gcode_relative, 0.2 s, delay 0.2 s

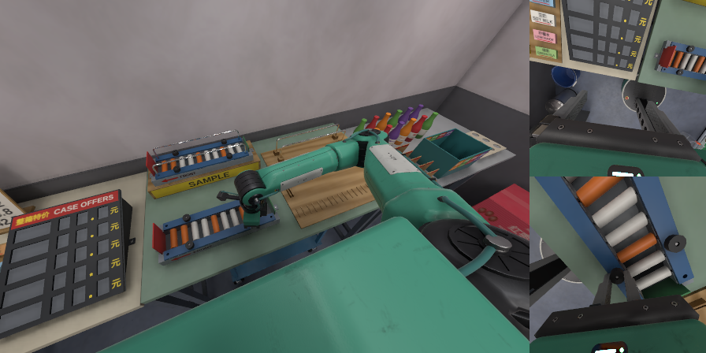R 396 -98 894, 1 0 -100, 92 -39 1, 23. L 352 413 1173, 0 0 -100, 0 -100 0, 110. Base. Head -22 50. Camera 125 -28 1476, 59 -24 -77, -37 -93 0

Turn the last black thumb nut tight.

T1 G91 G1 X0.0 Y0.0 Z0.0 A0.3 B0.1 C-22.7 S14.6
T2 G91 G1 X0.0 Y0.5 Z-0.2
